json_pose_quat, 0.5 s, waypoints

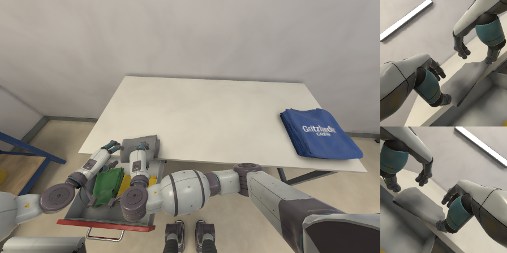R 396 226 878, 53 2 -85, 83 19 53, 56, tips 21 20 153, 30 96 154, 6 96 154. L 402 370 876, 53 -9 -84, -80 29 -53, 56, tips 22 -20 153, 30 -96 155, 6 -96 154. Base. Head 0 55. Camera 153 1 1488, 58 0 -82, 0 -100 0
{"right": {"position": [0.396, 0.226, 0.878], "rotation": [0.208, 0.608, 0.744, 0.182], "gripper": 0.056, "thumb": [0.021, 0.020, 0.153], "index": [0.030, 0.096, 0.154], "middle": [0.006, 0.096, 0.154]}, "left": {"position": [0.402, 0.370, 0.876], "rotation": [0.196, -0.561, 0.779, -0.199], "gripper": 0.056, "thumb": [0.022, -0.020, 0.153], "index": [0.030, -0.096, 0.155], "middle": [0.006, -0.096, 0.154]}, "base": [0.000, 0.000, 0.000], "head": [0.001, 0.959]}

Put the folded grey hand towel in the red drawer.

{"right": {"position": [0.400, 0.225, 0.870], "rotation": [0.208, 0.608, 0.740, 0.199], "gripper": 0.061, "thumb": [0.021, 0.016, 0.153], "index": [0.030, 0.099, 0.154], "middle": [0.006, 0.100, 0.154]}, "left": {"position": [0.402, 0.369, 0.867], "rotation": [0.199, -0.561, 0.775, -0.210], "gripper": 0.061, "thumb": [0.022, -0.016, 0.153], "index": [0.030, -0.100, 0.155], "middle": [0.006, -0.100, 0.154]}}
